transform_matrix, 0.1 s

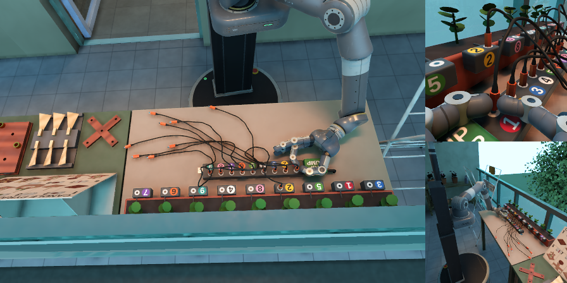R 670 111 53, 53 -84 -16, -85 -53 -4, 4, tips 0 -16 158, 30 95 177, 0 11 161, -30 95 176. Base. Camera 961 -172 1009, -42 0 -91, 13 99 -7
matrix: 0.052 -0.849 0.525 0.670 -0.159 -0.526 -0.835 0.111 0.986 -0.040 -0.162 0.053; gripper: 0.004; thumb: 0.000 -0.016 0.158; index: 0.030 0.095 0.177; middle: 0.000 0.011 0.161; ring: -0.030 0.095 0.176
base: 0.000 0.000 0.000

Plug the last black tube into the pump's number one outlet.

matrix: 0.055 -0.850 0.524 0.670 -0.159 -0.525 -0.836 0.111 0.986 -0.038 -0.164 0.051; gripper: 0.000; thumb: 0.000 0.000 0.147; index: 0.030 0.094 0.177; middle: 0.000 -0.013 0.144
